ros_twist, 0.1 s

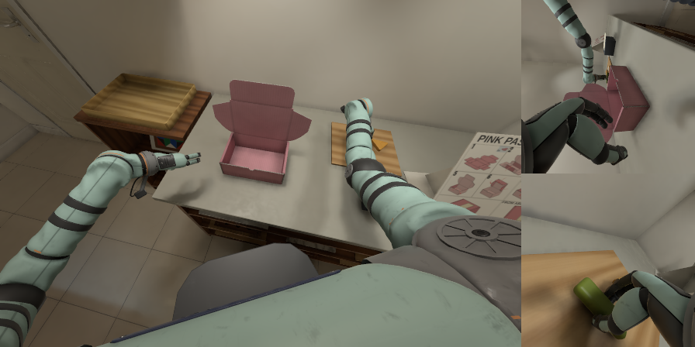R 518 -583 825, 1 0 -100, -13 -99 0, 26, tips 13 20 104, 18 58 105, 3 58 105. L 492 115 932, 63 -24 -74, 13 97 -20, 41, tips 13 -13 105, 18 -66 105, 3 -67 105. Base. Head -14 53. Camera 108 -19 1397, 51 -15 -85, -25 -97 2

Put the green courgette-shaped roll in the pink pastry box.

right_twist: {linear: {x: 0.004, y: -0.003, z: 0.000}, angular: {x: 0.00, y: 0.00, z: 0.00}}
right_gripper: {position: 0.011}
right_thumb: {thumb_x: 0.000, thumb_y: 0.000, thumb_z: 0.000}
right_index: {index_x: 0.000, index_y: 0.000, index_z: 0.000}
right_middle: {middle_x: 0.000, middle_y: 0.000, middle_z: 0.000}
left_twist: {linear: {x: 0.000, y: 0.000, z: 0.000}, angular: {x: 0.00, y: 0.00, z: 0.00}}
left_gripper: {position: 0.042}
left_thumb: {thumb_x: 0.000, thumb_y: 0.000, thumb_z: 0.000}
left_index: {index_x: 0.000, index_y: 0.000, index_z: 0.000}
left_middle: {middle_x: 0.000, middle_y: 0.000, middle_z: 0.000}
cmd_vel: {linear: {x: 0.000, y: 0.000}, angular: {z: 0.00}}
head: {pan: 0.00, tilt: 0.00}
